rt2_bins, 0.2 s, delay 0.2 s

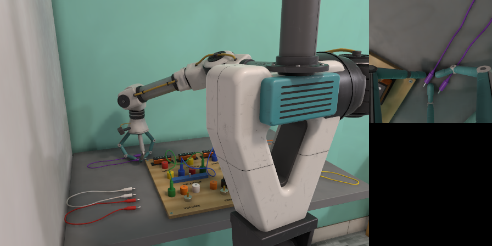R 715 44 -21, 0 0 -100, 99 -10 0, 25, tips 0 -19 167, 17 9 167, -16 9 167. Base. Camera -342 344 516, 86 -41 -31, -43 -90 -1

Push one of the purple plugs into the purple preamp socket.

0 128 128 128 128 128 128 227 128 131 128 125 126 128 131 126 128 128 128 128
